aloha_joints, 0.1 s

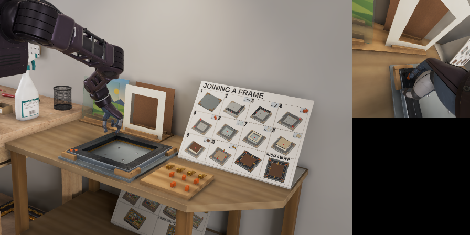R joints 67 6 -108 59 52 -72 117, 547 -22 37, -11 12 -99, 68 -71 -17, 18, tips 13 18 104, 12 60 105, 6 37 62, -8 34 55, -18 33 50. Torso joints 831. Base. Camera -679 -1005 585, 83 47 -29, 51 -86 6
[1.178, 0.099, -1.887, 1.034, 0.900, -1.257, 2.046, 0.22, 0.013, 0.018, 0.104, 0.012, 0.060, 0.105, 0.006, 0.037, 0.062, -0.008, 0.034, 0.055, -0.018, 0.033, 0.050, 0.831, 0.000, 0.000, 0.000]

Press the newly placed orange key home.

[1.192, 0.113, -1.876, 1.068, 0.909, -1.276, 2.045, 0.23, 0.013, 0.018, 0.104, 0.012, 0.063, 0.106, 0.006, 0.036, 0.061, -0.008, 0.034, 0.056, -0.018, 0.033, 0.050, 0.831, 0.000, 0.000, 0.000]
